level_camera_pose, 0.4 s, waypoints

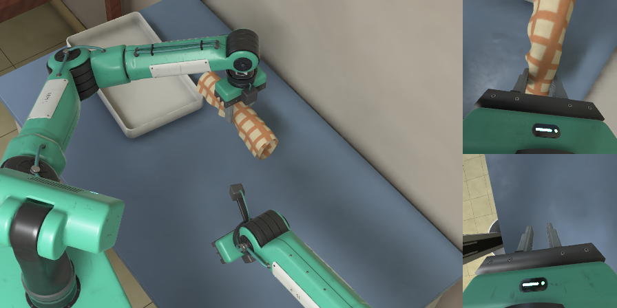R 53 1377 782, -29 87 41, 82 0 57, 29. L 79 1397 1143, 1 100 0, 82 -1 57, 44. Camera 1503, 4 81 59, 100 -4 0
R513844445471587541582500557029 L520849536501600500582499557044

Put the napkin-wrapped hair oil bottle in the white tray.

R513844446 L499849553501600500583499556036
